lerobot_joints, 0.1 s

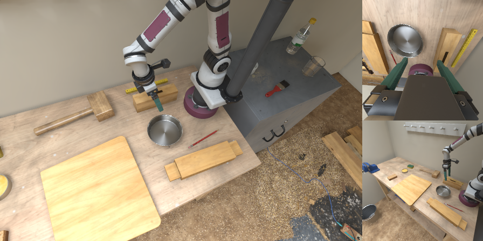R joints 0 13 123 -18 71 -21, 244 3 162, -28 2 -96, 0 -100 -2, 80. Camera 454 442 826, -33 -41 -85, -88 45 13
{"j1.pos": 0.3, "j2.pos": 12.8, "j3.pos": 123.1, "j4.pos": -18.4, "j5.pos": 71.0, "j6.pos": -21.0, "grip.pos": 100}

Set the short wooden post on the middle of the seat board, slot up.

{"j1.pos": 9.1, "j2.pos": 15.1, "j3.pos": 125.0, "j4.pos": -22.3, "j5.pos": 69.5, "j6.pos": -26.2, "grip.pos": 100}
